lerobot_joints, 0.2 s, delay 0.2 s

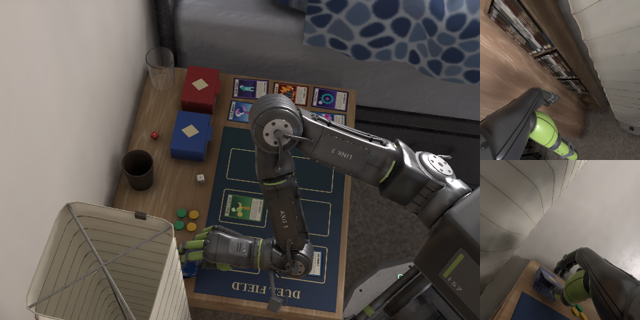R joints -55 135 13 132 13 -104 148, 454 -419 711, 51 -51 -69, 49 -48 73, 24, tips 15 27 124, 24 65 125, 6 66 125, -10 40 66, -21 39 60. L joints 94 -7 -57 60 43 -100 53, 586 -73 874, 0 0 -100, -100 0 0, 96, tips 15 12 123, 21 -106 124, 4 -106 125, -13 -107 122, -28 -104 102. Torso joints 137. Camera 696 18 1997, -32 -38 -87, -80 60 2
{"right_j1.pos": -55.3, "right_j2.pos": 134.6, "right_j3.pos": 12.5, "right_j4.pos": 131.8, "right_j5.pos": 13.5, "right_j6.pos": -103.7, "right_j7.pos": 148.3, "right_grip.pos": 25, "right_thumb_x.pos": 15.3, "right_thumb_y.pos": 26.6, "right_thumb_z.pos": 124.5, "right_index_x.pos": 23.8, "right_index_y.pos": 65.3, "right_index_z.pos": 125.5, "right_middle_x.pos": 6.0, "right_middle_y.pos": 65.6, "right_middle_z.pos": 125.4, "right_ring_x.pos": -10.0, "right_ring_y.pos": 40.2, "right_ring_z.pos": 65.9, "right_little_x.pos": -21.1, "right_little_y.pos": 39.1, "right_little_z.pos": 60.0, "left_j1.pos": 94.2, "left_j2.pos": -6.7, "left_j3.pos": -57.3, "left_j4.pos": 60.1, "left_j5.pos": 43.1, "left_j6.pos": -99.9, "left_j7.pos": 52.6, "left_grip.pos": 100, "left_thumb_x.pos": 15.0, "left_thumb_y.pos": 12.0, "left_thumb_z.pos": 123.1, "left_index_x.pos": 21.1, "left_index_y.pos": -105.6, "left_index_z.pos": 124.2, "left_middle_x.pos": 4.0, "left_middle_y.pos": -106.2, "left_middle_z.pos": 125.3, "left_ring_x.pos": -12.6, "left_ring_y.pos": -106.9, "left_ring_z.pos": 121.5, "left_little_x.pos": -28.2, "left_little_y.pos": -104.4, "left_little_z.pos": 102.2, "t1.pos": 137.5}

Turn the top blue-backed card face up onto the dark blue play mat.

{"right_j1.pos": -49.9, "right_j2.pos": 130.7, "right_j3.pos": 13.3, "right_j4.pos": 132.3, "right_j5.pos": 12.9, "right_j6.pos": -101.3, "right_j7.pos": 141.9, "right_grip.pos": 9, "right_thumb_x.pos": 15.4, "right_thumb_y.pos": 34.5, "right_thumb_z.pos": 124.5, "right_index_x.pos": 23.9, "right_index_y.pos": 56.2, "right_index_z.pos": 125.6, "right_middle_x.pos": 6.0, "right_middle_y.pos": 57.5, "right_middle_z.pos": 125.5, "right_ring_x.pos": -10.8, "right_ring_y.pos": 40.4, "right_ring_z.pos": 66.3, "right_little_x.pos": -20.7, "right_little_y.pos": 39.1, "right_little_z.pos": 60.0, "left_j1.pos": 94.1, "left_j2.pos": -6.6, "left_j3.pos": -57.3, "left_j4.pos": 60.1, "left_j5.pos": 43.1, "left_j6.pos": -99.9, "left_j7.pos": 52.7, "left_grip.pos": 100, "left_thumb_x.pos": 15.0, "left_thumb_y.pos": 12.0, "left_thumb_z.pos": 123.1, "left_index_x.pos": 21.1, "left_index_y.pos": -105.6, "left_index_z.pos": 124.2, "left_middle_x.pos": 4.0, "left_middle_y.pos": -106.2, "left_middle_z.pos": 125.3, "left_ring_x.pos": -12.6, "left_ring_y.pos": -106.9, "left_ring_z.pos": 121.5, "left_little_x.pos": -28.2, "left_little_y.pos": -104.3, "left_little_z.pos": 102.2, "t1.pos": 138.3}
